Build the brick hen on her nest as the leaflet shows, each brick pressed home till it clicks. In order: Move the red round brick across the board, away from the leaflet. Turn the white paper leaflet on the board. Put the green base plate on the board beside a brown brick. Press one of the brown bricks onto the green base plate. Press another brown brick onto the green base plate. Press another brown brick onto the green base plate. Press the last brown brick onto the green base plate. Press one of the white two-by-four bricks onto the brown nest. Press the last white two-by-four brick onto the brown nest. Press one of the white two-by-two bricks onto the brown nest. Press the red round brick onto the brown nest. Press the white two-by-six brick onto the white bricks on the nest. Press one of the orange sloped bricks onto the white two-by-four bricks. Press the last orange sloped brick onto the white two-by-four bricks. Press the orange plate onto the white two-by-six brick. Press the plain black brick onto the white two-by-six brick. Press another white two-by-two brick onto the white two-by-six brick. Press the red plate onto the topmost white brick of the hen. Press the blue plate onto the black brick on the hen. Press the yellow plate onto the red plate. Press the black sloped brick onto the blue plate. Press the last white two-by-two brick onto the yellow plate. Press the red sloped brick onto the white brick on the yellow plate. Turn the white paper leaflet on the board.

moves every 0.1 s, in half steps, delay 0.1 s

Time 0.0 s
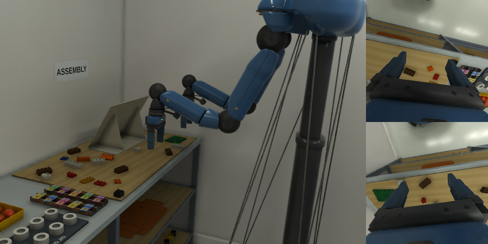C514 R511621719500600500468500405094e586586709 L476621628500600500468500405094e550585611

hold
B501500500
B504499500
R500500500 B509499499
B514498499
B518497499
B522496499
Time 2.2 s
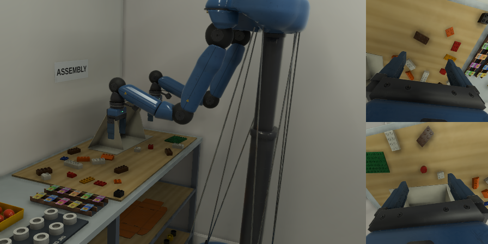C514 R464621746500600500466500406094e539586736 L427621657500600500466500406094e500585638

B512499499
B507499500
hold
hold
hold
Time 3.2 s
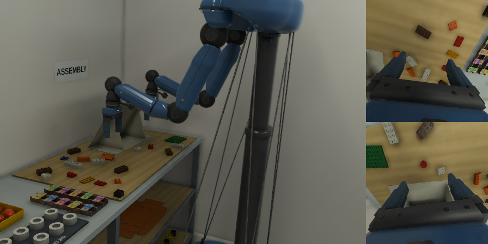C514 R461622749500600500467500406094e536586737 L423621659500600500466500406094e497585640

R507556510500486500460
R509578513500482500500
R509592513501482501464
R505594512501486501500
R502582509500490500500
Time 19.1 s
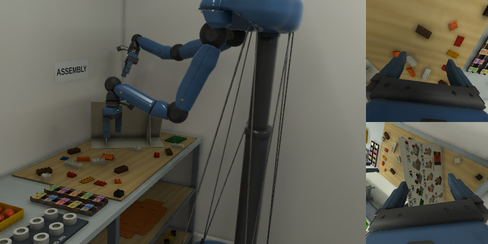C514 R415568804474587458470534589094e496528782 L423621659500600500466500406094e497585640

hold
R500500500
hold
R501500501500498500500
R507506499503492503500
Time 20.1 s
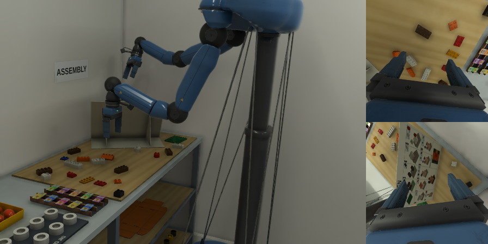C514 R425576803475589463434512574094e501542780 L423621659500600500466500406094e497585640

R547540498523444520500
R545540500523444520500
R544540498523444520500
R544540498522442518500
R545540500522442515500
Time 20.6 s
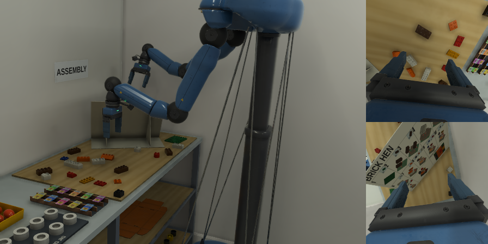C514 R436586803476592469407487534094e510558776 L423621659500600500466500406094e497585640

R547540501522442515500
R547542501522442515500
R544542501520440514500
R545542500519440512500
R545542500519440512500
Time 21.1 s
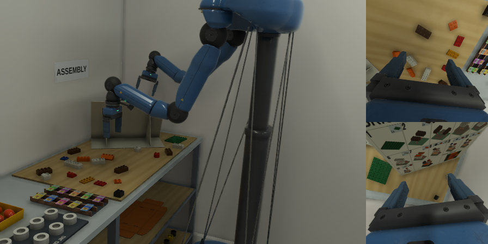C514 R449598804478594475407472475094e520569771 L423621659500600500466500406094e497585640

R547542501519440510500
R549542501518438508500
R551542500517438507500
R551542500515438505500
R549542501515438505500
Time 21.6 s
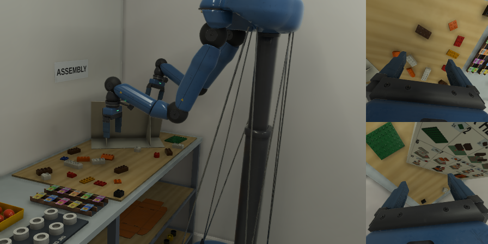C514 R462610804484597479440474424094e529576766 L423621659500600500466500406094e497585640

R549544501512438505500
R551544500512436505500
R552546502514436504500
R551550500513438502500
R550552499511438503500
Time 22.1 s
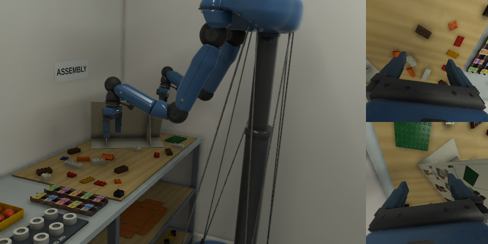C514 R476623804491598484496484401094e538582760 L423621659500600500466500406094e497585640

R547556496513436502500
R546560494513436502500
R546562491513436502500
R544564490513438499500
R543566488513438499500
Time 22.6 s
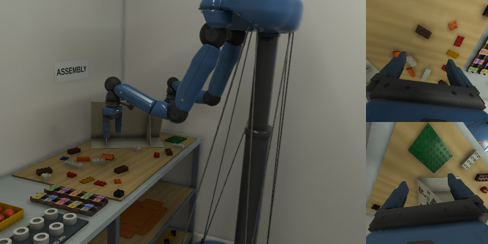C514 R489640803497600492554495416094e548587751 L423621659500600500466500406094e497585640

R543566488511438501500
R537560491510446499500
R530550492509456498500
R520534493506468497500
R513520496504482499500
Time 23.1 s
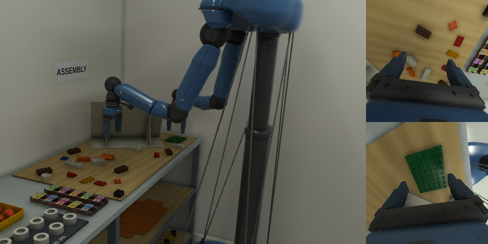C514 R498655800500600499586500449094e555590744 L423621659500600500466500406094e497585640

R504510499501492499500
R500502500500498500500
R500498500
hold
R500502500
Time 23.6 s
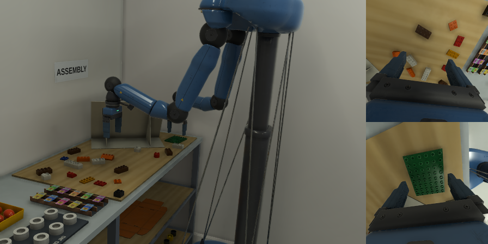C514 R499656800500600500588500452094e555590744 L423621659500600500466500406094e497585640

R499522499
R497540497
R497534497
R497516500
R500508500
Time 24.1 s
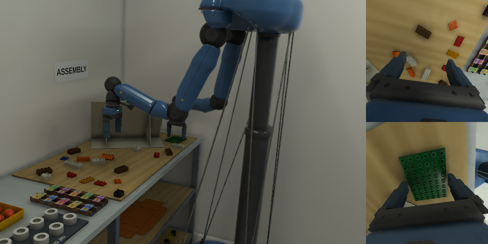C514 R498663800500600500588500452094e554590745 L423621659500600500466500406094e497585640

R500506500
R501506499
R500504500
hold
R500500500
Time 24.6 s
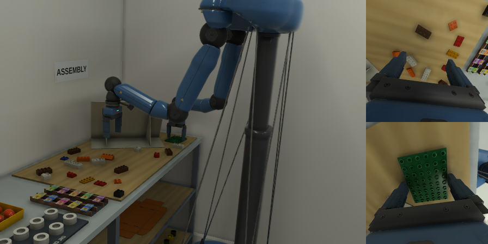C514 R498665800500600500588500452094e554590745 L423621659500600500466500406094e497585640

R500500500500500500460
R501500499500500500460
R500498500500500500460
hold
R500500500500500500460
R501500499500500500490
R501500499500500500490
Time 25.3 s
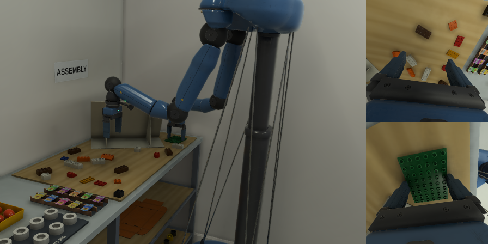C514 R498665800500600500588500452089e554590745 L423621659500600500466500406094e497585640

R500500500500500500490
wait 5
R500488500
R502474496
R503466473498498504500
R500462449498498510500
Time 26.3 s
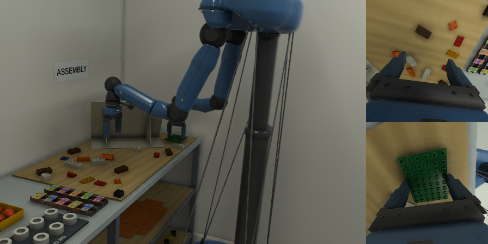C514 R498661799500600500588500452089e556590742 L423621659500600500466500406094e497585640

R496464423499496511500
R487470404499494511500
R475480399501494510500
R460488401500496506500
R452494404500496503500
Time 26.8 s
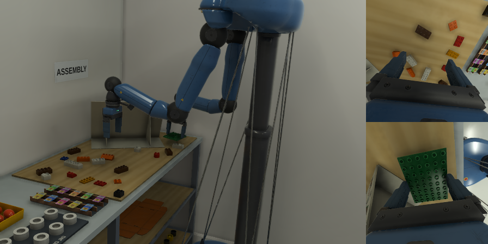C514 R493653772490600500589509456089e568591732 L423621659500600500466500406094e497585640

R447496408500496500500
R444498408500496497500
R441500407
R440500409500498497500
R438500410500498497500
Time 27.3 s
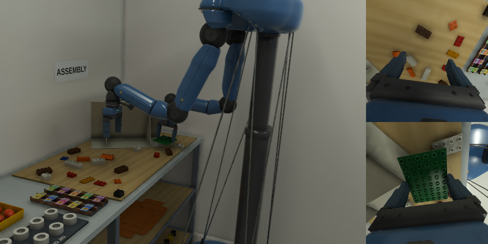C514 R480652749492600501591508459089e562591733 L423621659500600500466500406094e497585640

R437500411499496496500
R434500411500496494500
R434502411500496494500
R436504413499496496500
R436504413
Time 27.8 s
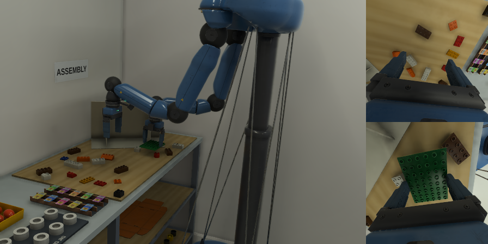C514 R461653722497600502592503462089e542588730 L423621659500600500466500406094e497585640

R437506414500498497500
R438512413499496496500
R440518414497496497500
R446524425
R454528436497498500500
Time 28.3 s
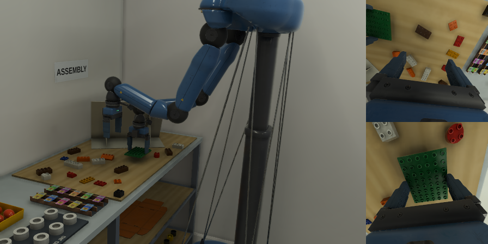C514 R446657701500600501593500464089e519577719 L423621659500600500466500406094e497585640

R469528456
R483524478
R493520493
R499514499
hold
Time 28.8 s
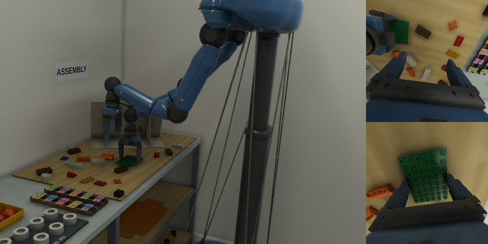C514 R440664693500600500594500465089e506566713 L423621659500600500466500406094e497585640

hold
hold
R503500500500500500510
hold
R500500500
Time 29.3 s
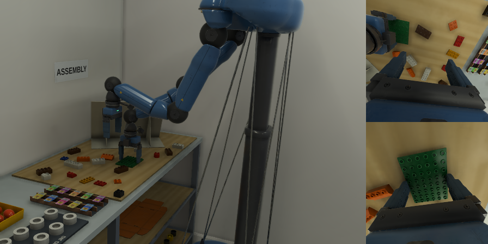C514 R440665693500600500594500465089e507566714 L423621659500600500466500406094e497585640

hold
hold
hold
L501500499500500500484
R500492500 L507512502500506500500
R501482501 L515526502500514500500
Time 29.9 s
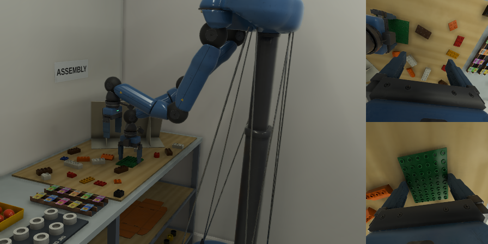C514 R440664693500600500594500465094e507566714 L424622659500600500464500407094e498585640

R505468512 L528550504500524500500
R510456526 L539574508500532500500
R516462542 L539590508500532500500
R520474552 L531594507501526501500
R515492543 L520586504501516501500
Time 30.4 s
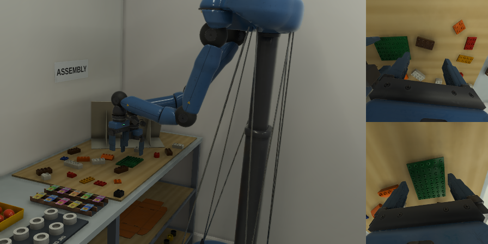C514 R443655701500600500594500465094e518576720 L432642661500600500441500419078e509589638

R507504526 L510574502500508500500
R504506510 L503552500500504500500
L501530499
R500500500 L501514499
hold
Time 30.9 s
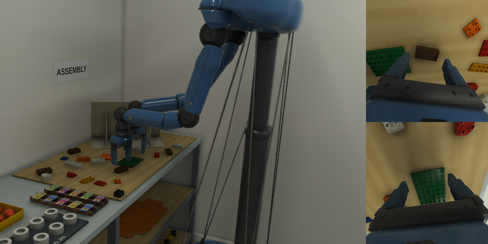C514 R444656704500600500594500465094e520578722 L434655661500600500438500422078e510589637

hold
hold
L501516501
L503532500
L501534499
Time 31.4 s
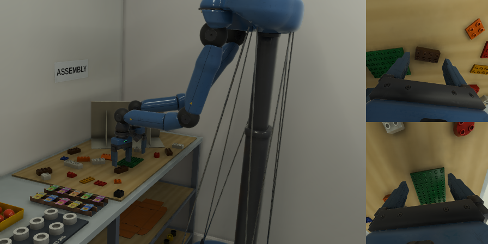C514 R444656704500600500594500465094e520578722 L434660661500600500438500422078e510589637

L500532500
L500526500
L501516501
L500508500
hold
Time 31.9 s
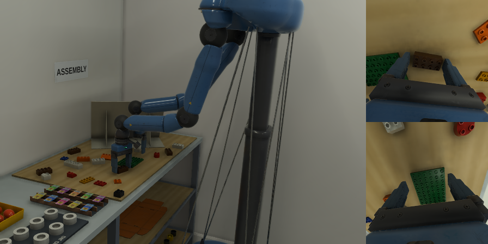C514 R444656704500600500594500465094e520578722 L434665661500600500438500422078e509589638

hold
L500498500500502500460
L501498501500502500460
L501498501500500500460
L500500500500498500460
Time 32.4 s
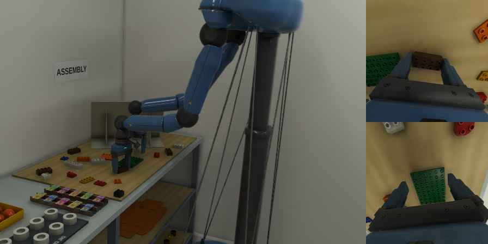C514 R444656704500600500594500465094e520578722 L434665661500600500437500422063e509589638

L500500500500500500490
L501500499500500500490
L501500499500500500490
L500500500
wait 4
R511498509500506500484 L500488500
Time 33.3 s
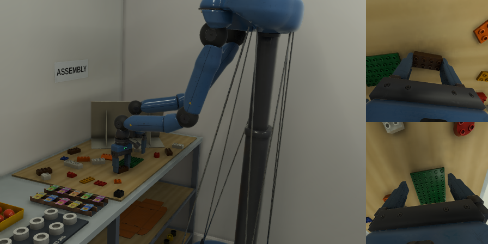C514 R444656704500600500594500465094e520578722 L434665661500600500438500422063e509589638

R526496517500516500500 L501472501
R548494530500528500500 L509460516500496500500
R566492543500540500500 L519456534500490500500
R579490553500548500500 L531466558500482500500
R583490554500550500500 L540482577500476500500
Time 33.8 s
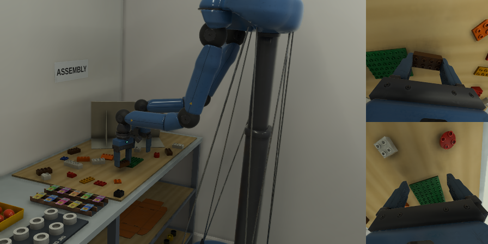C514 R456654712500600500582500443078e536586727 L437656666500600500442500418063e512589638

R585492556501552499500 L541496584500474500500
R585494556500552497500 L538504581500474500500
R581496554499550499500 L530514567501478499500
R578498551500548500500 L523520549501484499500
R568504544501542499500 L515520529500490500500
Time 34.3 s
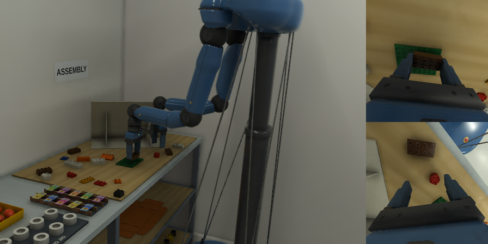C514 R478652728500600499545500411078e561591732 L446657687500600500462500408063e512589643

R552510534501534499500 L508516512
R531514520500520500500 L503510503
R516514509500510500500
R505508503
hold
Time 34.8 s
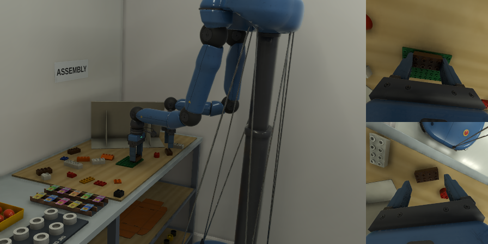C514 R489655734500600500524500403078e569591732 L448660690500600499465499406063e512589644

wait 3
R500500500
hold
hold
L500504500
L500510500
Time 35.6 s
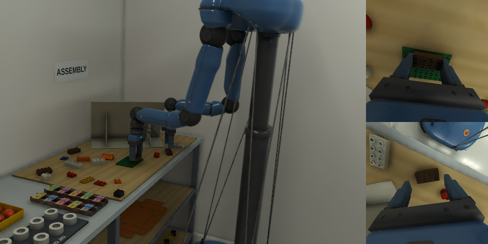C514 R489655734500600500524500403078e569591732 L448661690500600499465499406063e512589644

L500508500
L499506499
L499504499
L500504500
L501510499
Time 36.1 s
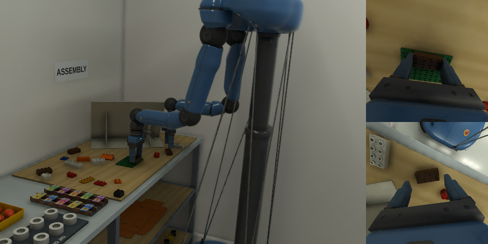C514 R489655734500600500524500403078e569591732 L448662690500600500465500406063e512589644

L503518497
L504524496499498499500
L504530496
L504532496
hold
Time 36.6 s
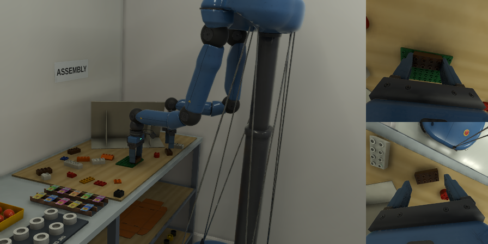C514 R489655734499600500524500403078e568591732 L448662690500600500465500406063e511588644

hold
L503514497
L501500499500500500500
L503494500
L501492501
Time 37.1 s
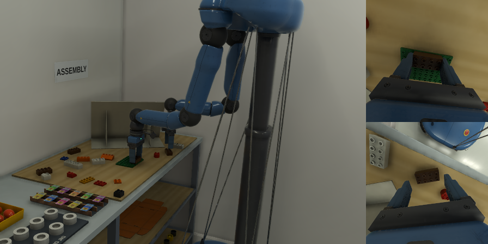C514 R488655735500600500524500403078e569592732 L448662690500600500465500406063e512589644

hold
hold
hold
hold
hold
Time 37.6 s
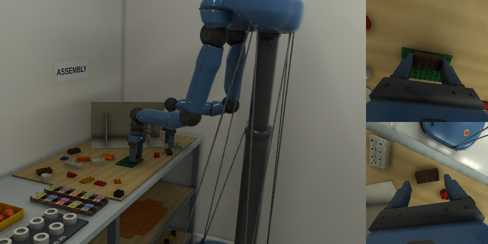C514 R489655734500600500524500403078e569591732 L448661690500600500465500406063e512589644

hold
L500500500
L500500500
hold
hold
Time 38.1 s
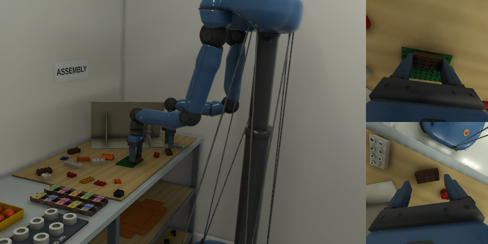C514 R489655734500600500524500403078e569591732 L448661690500600500465500406063e512589644

hold
hold
L500502500
hold
L500504500
L500504500
